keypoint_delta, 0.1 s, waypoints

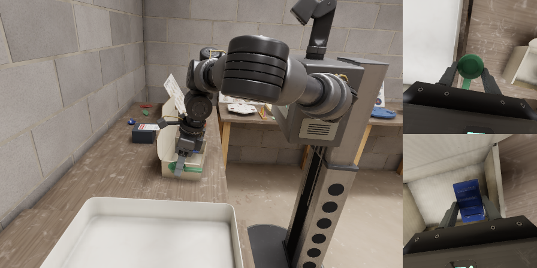R -26 518 1002, -22 97 3, 13 0 99, 54. L -48 390 623, -23 97 1, 7 0 100, 55. Base. Camera 581, 2 41 91, 100 -5 0

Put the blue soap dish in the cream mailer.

R499521501504499513498500482 L505500523501499489500500515 B500500500
